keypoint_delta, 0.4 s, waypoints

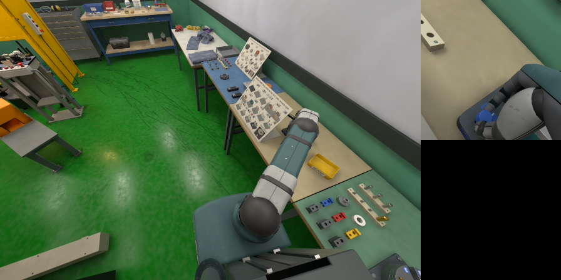R 575 774 696, -19 98 6, 77 11 63, 7, tips 15 31 124, 15 61 125, 7 45 63. Base. Camera 818, 0 80 60, 100 0 0

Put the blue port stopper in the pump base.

R500508500505501504495500496t500511497i502486496m500499501
